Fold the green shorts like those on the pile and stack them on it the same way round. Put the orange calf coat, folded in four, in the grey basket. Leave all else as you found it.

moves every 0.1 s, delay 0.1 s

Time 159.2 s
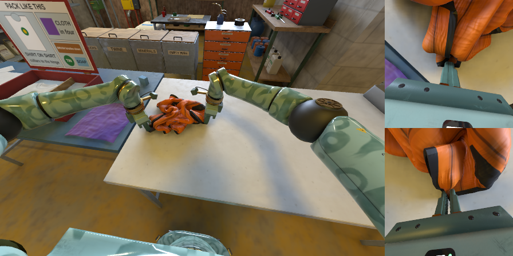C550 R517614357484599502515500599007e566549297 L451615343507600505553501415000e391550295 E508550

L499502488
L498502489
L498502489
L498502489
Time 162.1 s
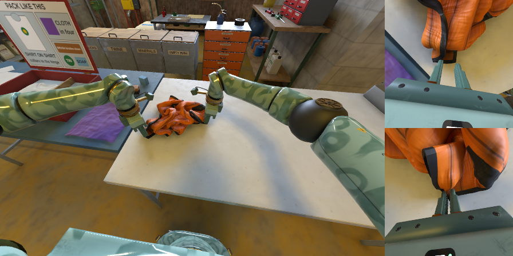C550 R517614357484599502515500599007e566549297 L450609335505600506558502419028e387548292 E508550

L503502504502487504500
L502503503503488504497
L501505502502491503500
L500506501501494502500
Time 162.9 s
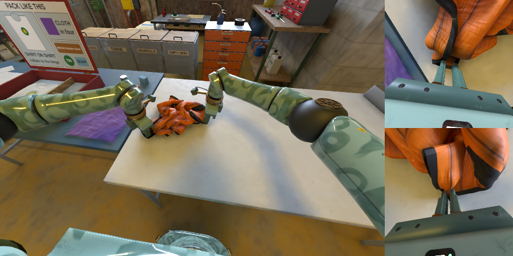C550 R517614357484599502515500599007e566549297 L451613336497599510572509431016e391550294 E508550

hold
L500501500
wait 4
L500501500
hold
hold
L500501500
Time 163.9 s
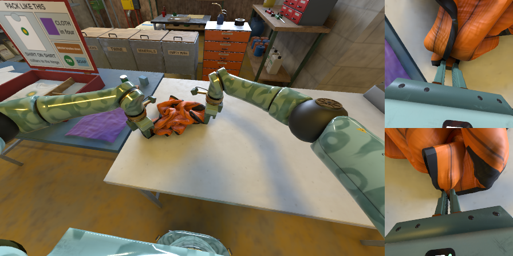C550 R517614357484599502515500599007e566549297 L451614336497599510572509431016e391550294 E508550

L499501500500500500504
L499500501
L498500501500500500504
L498500502
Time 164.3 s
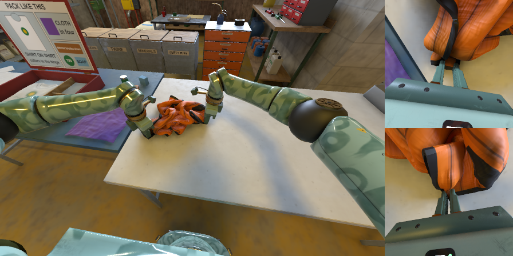C550 R517614357484599502515500599007e566549297 L451614336497599510572509431024e391550294 E508550

L498500502500500500504
hold
L498501501500500500504
L498501502
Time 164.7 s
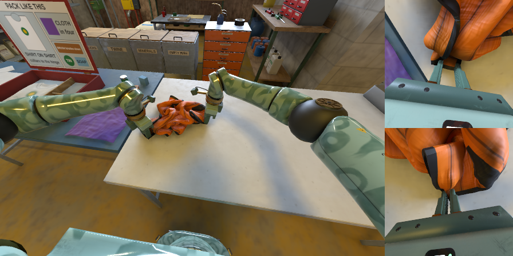C550 R517614357484599502515500599007e566549297 L450614337498599510572509431032e390550294 E508550

L498500502500500500504
L498500502
L498501502500500500504
L498501502
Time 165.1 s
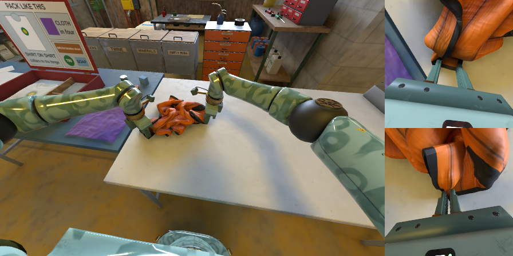C550 R517614357484599502515500599007e566549297 L449614338498599510572508431040e390550294 E508550

hold
L499501501
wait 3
L499501500499499500500
L499502501498499499500
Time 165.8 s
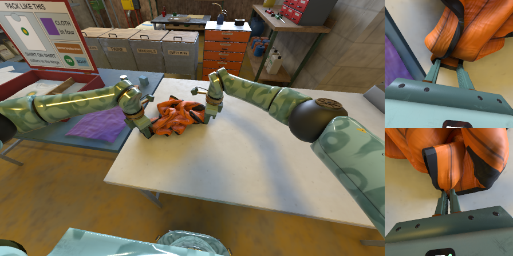C550 R517614357484599502515500599007e566549297 L449614338498600509573508432040e390550294 E508550

L499502501497500497500
L500502501497500496500
L499502500497500497500
L499502500498500498500
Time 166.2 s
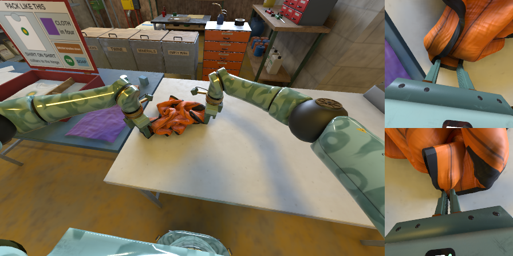C550 R517614357484599502515500599007e566549297 L449615338502600505573502432040e390550293 E508550

hold
L500501500499500499500
hold
hold
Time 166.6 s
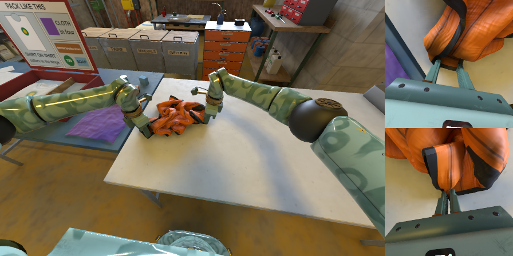C550 R517614357484599502515500599007e566549297 L449615338503600504573500432040e389551293 E508550

L500502500
hold
hold
L500503500
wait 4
L500503500500500500496
hold
L500503499499500500500
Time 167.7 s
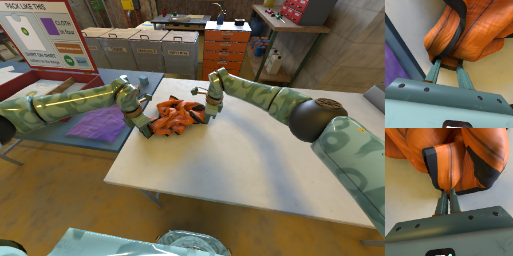C549 R517614357484599503515500599007e566549297 L449615339503600505573501432036e389551293 E508550

hold
L500503500499500500496
hold
L500503499499500500496
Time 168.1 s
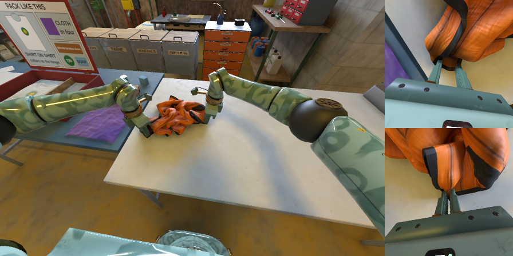C549 R517614357484599503515500599007e566549297 L448615339503600504573501432032e389551293 E508550

hold
L501502499499500500496
L501503499
L501503499500500500496
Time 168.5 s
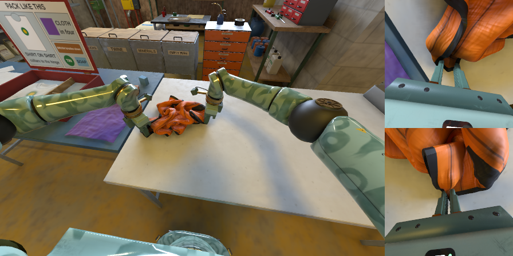C550 R517614357484599502515500599007e566549297 L448615339503600504573501432025e390551293 E508550

hold
L500503499499500499497
hold
L500503499499500500497
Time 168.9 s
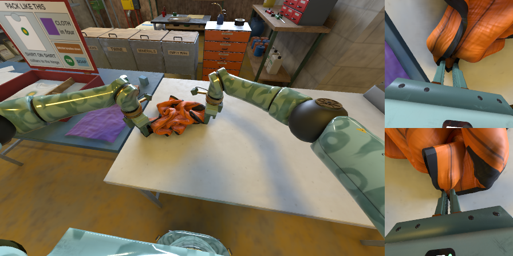C549 R517614357484599503515500599007e566549297 L448615339503600505573501432018e389551293 E508550

hold
L501503499499501500497
hold
L501503499499500500497
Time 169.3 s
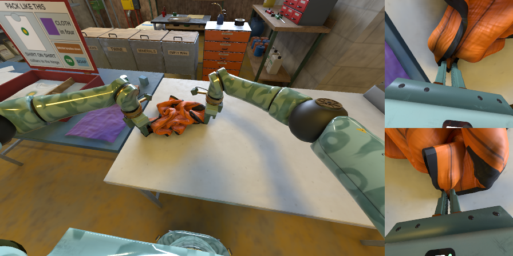C549 R517614357484599503515500599007e566549297 L448615339503600504573501432013e389551293 E508550

hold
L501503499500500500495
L501503499500500500495
hold
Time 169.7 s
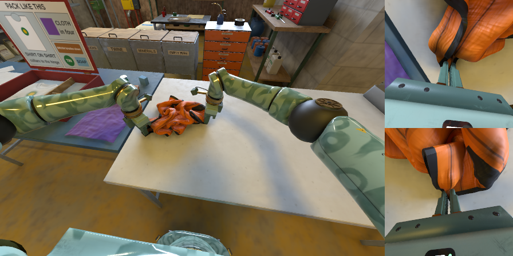C549 R517614357484599503515500599007e566549297 L448615339503600505573501432005e389551293 E508550

hold
hold
L500503499499501500490
hold
hold
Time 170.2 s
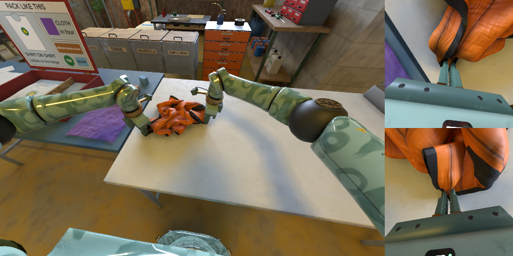C549 R517614357484599503515500599007e566549297 L448615339503600505573501432005e389551293 E508550

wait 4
R500500500
hold
L501502499
hold
hold
R500500500
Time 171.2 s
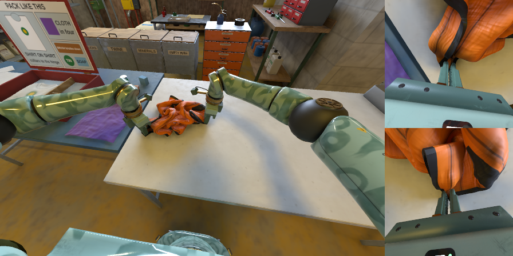C550 R517614357485599502515500599006e566549297 L448615338503600504573501432005e390551293 E508550

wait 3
R500500500500500500505
hold
R500500500500500500494
R500500500500500500494
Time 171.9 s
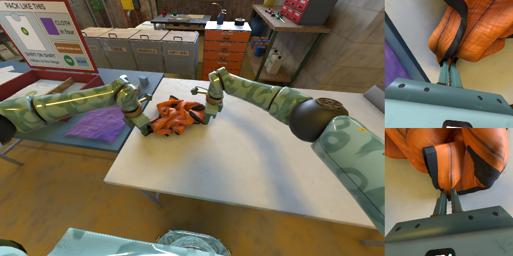C550 R517614357484599502515500599012e566548297 L448615338503600504573501432005e390551293 E508550

R500500500500500500495
hold
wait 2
R500501499500500500490
hold
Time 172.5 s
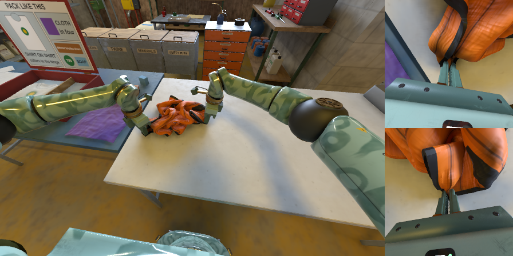C550 R517614357484599502515500599004e567548297 L448615338503600504573501432005e390550293 E508550

R500500500
R500500500
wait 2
R500498500 L501498499500502499500
R500495499 L501493500501504498500
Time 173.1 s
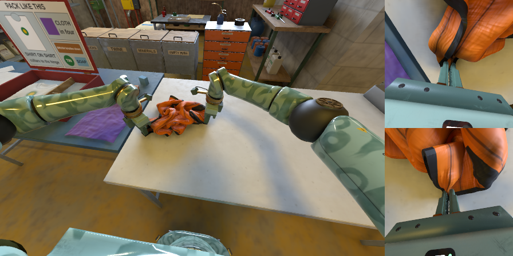C550 R517614357484599502515500599004e566548297 L448615338503600504573501432005e390551293 E508550

R501487498500500501500 L502485500502507496500
R502480497500500502500 L502478500502510496500
R503475497500500502500 L503474500502510496500
R504475497500500502500 L503473501502509496500
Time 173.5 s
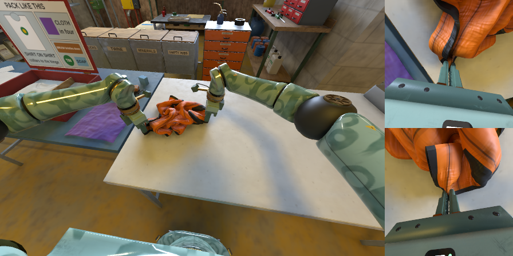C550 R517609356483599502515500599004e569546297 L449609338507600506566500425005e387548291 E508550

R505474497500500502500 L503473500502509496500
R505475496 L503473500502509497500
R505475496501500501500 L503475500502508497500
R505478496501500501500 L503477500503508497500
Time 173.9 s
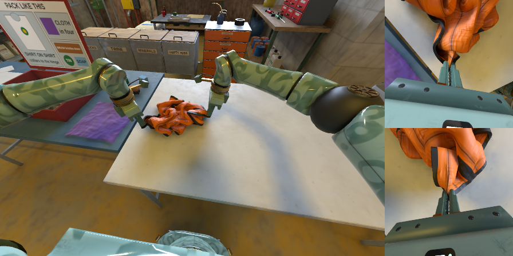C550 R519597355481598503515500599004e576539296 L450597339514599508555499416005e385543290 E508550

R506480496502500502500 L503479501503510498500
R507481495503500502500 L504481502503511498500
R510481495503500501500 L506481503503512498500
R512482494503500501500 L506481503503512498500
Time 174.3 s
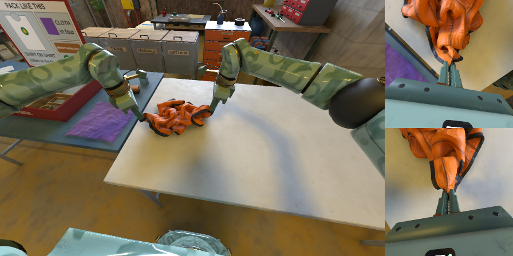C550 R521590354479598506515498599004e581536295 L452589339518598510545501411005e385541290 E508550

R513481493503500501500 L507480504503512499500
R515480492503499501500 L508480505503511499500
R515480492502499501500 L508480505503510498500
R516481492502500501500 L508481505503510498500
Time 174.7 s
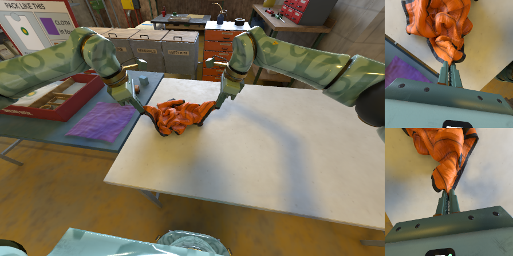C550 R527582351477597510514493599004e589532293 L454581341521597511529504404005e386538291 E508550

R516482492502500501500 L508481505503509498500
R517482491502500501500 L508481505503509499500
R517481491502500501500 L508482505503509499500
R517481491502500501500 L509482505503509498500
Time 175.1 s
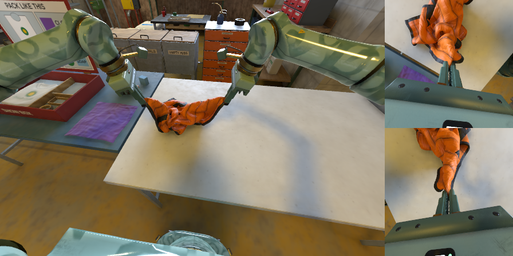C550 R534573347476596513514490598004e599528287 L458573344525596512515508401005e389534294 E508550

R517482491502500501500 L509482505503508498500
R517482491502500501500 L508482505502508499500
R517482491502500501500 L508482505502508499500
R517482491502500501500 L509482506502508499500
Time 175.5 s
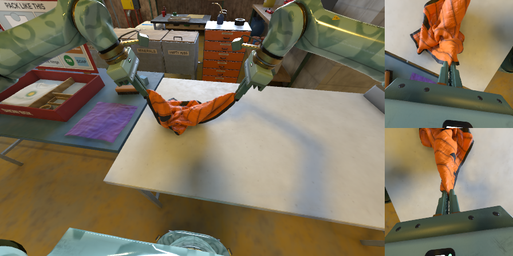C550 R541567344474595516514488598004e604526284 L461566346528595512505511401005e391532295 E508550

R517482491502500501500 L509483505503508499500
R518482491502500501500 L508483505503507498500
R518482491502500500500 L508482505502507498500
R516483491502500500500 L508482505502507499500
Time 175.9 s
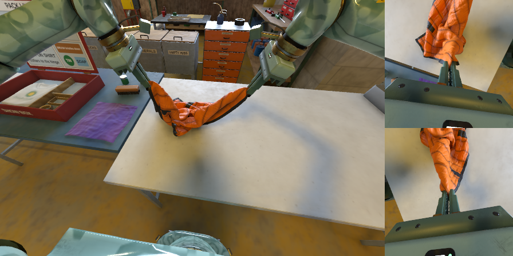C550 R548559341473594518515485598004e611523278 L465559349531594512494514401005e394529298 E508550

R513486493 L507486504502506499500
R510490494501499501500 L505490503502504499500
R505494497 L502494501
R502497499501500500500 L501497500500501500500
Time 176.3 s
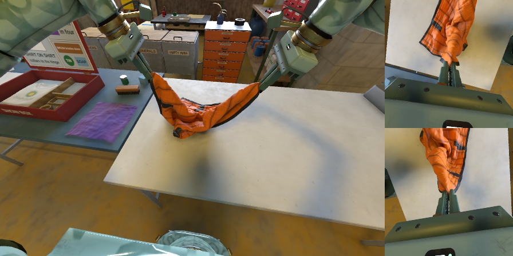C550 R554554338472594520514483598004e615521274 L467553351534593512486517402005e397526300 E508550

hold
hold
hold
hold
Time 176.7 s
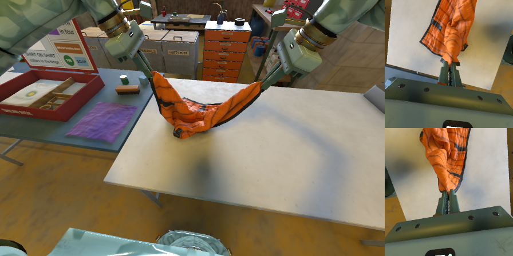C550 R554553338472594521514483597004e616521273 L468553351534594511486517402005e398525300 E508550

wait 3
L497504495500500501500
L494510490
L491517485499499502500
L489521481498498503500
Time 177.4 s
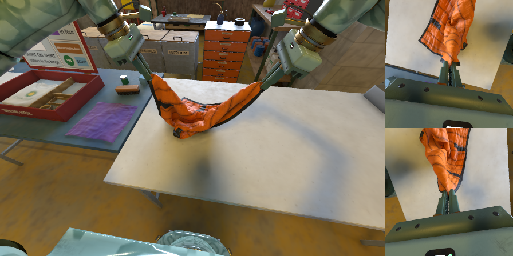C550 R554553338472594521514483597004e615521274 L466556349533594511486516402005e394528298 E508550

L489524479498497503500
L489525480498497503500
L489526481498498503500
L489526481498498503500
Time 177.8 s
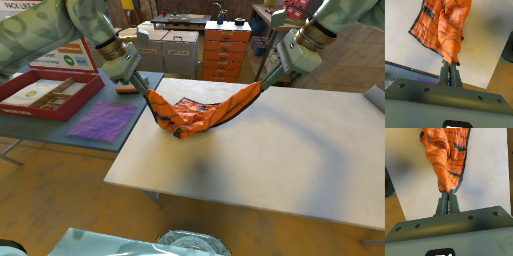C550 R554553338472594521514483597004e616521274 L462566341528595510490513401005e389532293 E508550

L489527481498497504500
L489527482497497504500
L490527484497497503500
L491529485497497503500
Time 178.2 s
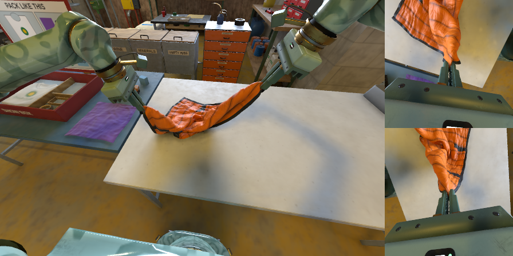C550 R554553338472594521514483597004e616521274 L458576334524597508493510401005e385535290 E508550

L492529485497497502500
L492529486497497502500
L492530487497497502500
L493531488497497502500
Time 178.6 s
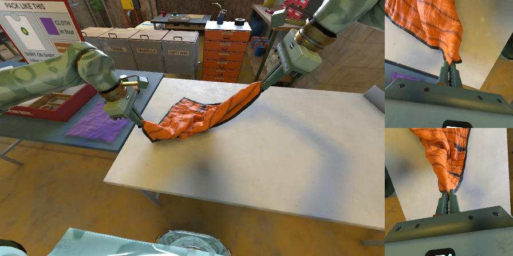C550 R554553338472594521514483597004e616521274 L454589328520598505496506400005e382540286 E508550

L493531489497497501500
L494530489497497501500
L495525492498497501500
L497518495498498501500
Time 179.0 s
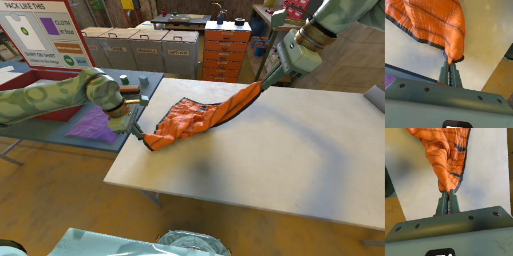C550 R554553338472594521514483597004e616521274 L451603323518598501501501400005e380545283 E508550

L499509497499499501500
L500503499
hold
hold
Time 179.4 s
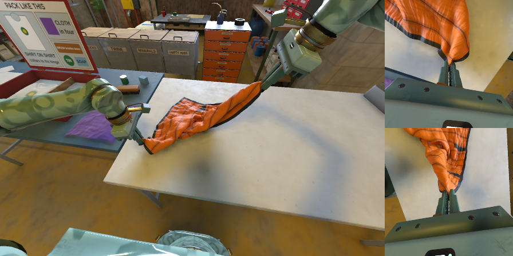C550 R554553338472594521514483597004e616521274 L451607322517599501502500400005e380546283 E508550

hold
L500500499500500500521
hold
hold
L500499500
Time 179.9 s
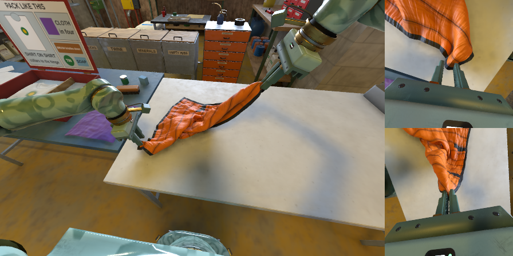C550 R554553338472594521514483597004e616521274 L451607322517599501502500400026e380546283 E508550

L500499500500500500515
hold
L500498499
L499491500500498500500
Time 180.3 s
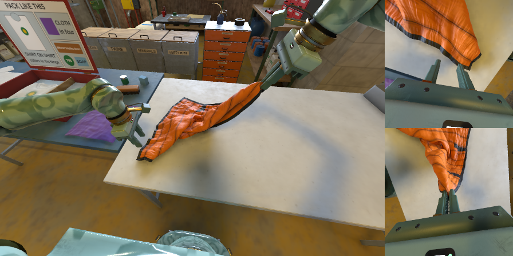C550 R554553338472594521514483597004e616521274 L451607322517599501502500400041e380546283 E508550

L498482501500496499500
R500499499 L498472502500494499500
L499464504500493498500
L501461508500491498500
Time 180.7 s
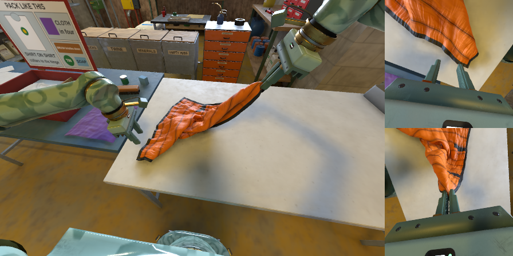C550 R554553338472594521514483597004e616521274 L450600323518598502507500400041e379544283 E508550

L502463513500490497500
L504471517501488496500
L507480520502487496500
L511486527502486495500
